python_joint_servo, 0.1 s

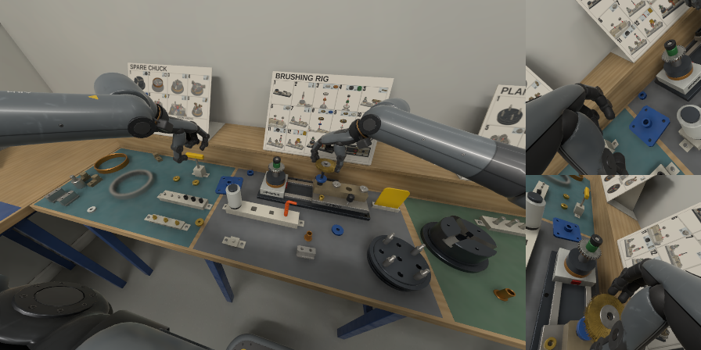R joints 80 57 -68 95 97 -54 -6, 640 -61 1033, 1 1 -100, 51 86 1, 65, tips 17 2 124, 27 83 125, 6 83 124, -13 42 57. L joints 29 126 -25 132 104 -40 28, 499 339 1089, 0 0 -100, -98 18 0, 30, tips 17 -15 108, 27 -78 109, 6 -44 75, -13 -41 66. Torso joints 638. Base. Head 15 42. Camera 131 21 1399, 72 19 -67, 26 -97 0
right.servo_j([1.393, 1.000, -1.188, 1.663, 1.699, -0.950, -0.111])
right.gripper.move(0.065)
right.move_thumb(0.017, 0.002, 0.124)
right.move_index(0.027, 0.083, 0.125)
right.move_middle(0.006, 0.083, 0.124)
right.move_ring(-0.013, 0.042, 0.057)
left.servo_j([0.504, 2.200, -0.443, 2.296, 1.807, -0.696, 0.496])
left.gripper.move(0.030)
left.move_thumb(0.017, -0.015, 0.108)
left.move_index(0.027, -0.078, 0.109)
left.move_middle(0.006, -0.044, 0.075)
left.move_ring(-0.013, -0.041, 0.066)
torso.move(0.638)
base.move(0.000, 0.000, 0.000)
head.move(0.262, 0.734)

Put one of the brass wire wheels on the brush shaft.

right.servo_j([1.387, 1.000, -1.190, 1.667, 1.693, -0.944, -0.109])
right.gripper.move(0.050)
right.move_thumb(0.018, 0.022, 0.124)
right.move_index(0.026, 0.073, 0.124)
right.move_middle(0.006, 0.073, 0.122)
right.move_ring(-0.013, 0.042, 0.058)
left.servo_j([0.504, 2.202, -0.443, 2.297, 1.807, -0.695, 0.497])
left.move_middle(0.006, -0.044, 0.074)
